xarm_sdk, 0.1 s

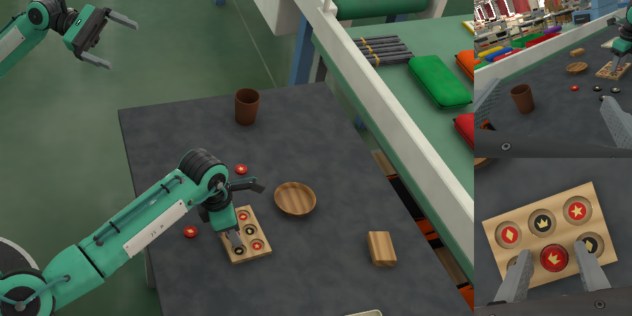R 762 -318 26, 34 -2 -94, -9 -100 -1, 47. L 602 132 212, 74 -67 -7, -64 -67 -38, 110. Camera 509 -956 958, 25 65 -72, 96 -29 7
right.set_servo_cartesian([761.6, -317.9, 25.9, -179.5, -19.9, -5.6])
right.set_gripper_position(360)
left.set_servo_cartesian([601.9, 131.6, 212.3, -100.7, -67.2, -122.1])
left.set_gripper_position(850)

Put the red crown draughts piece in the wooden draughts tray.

right.set_servo_cartesian([761.8, -317.0, 30.6, -179.5, -20.0, -5.6])
left.set_servo_cartesian([602.0, 131.6, 212.3, -100.5, -67.2, -122.2])
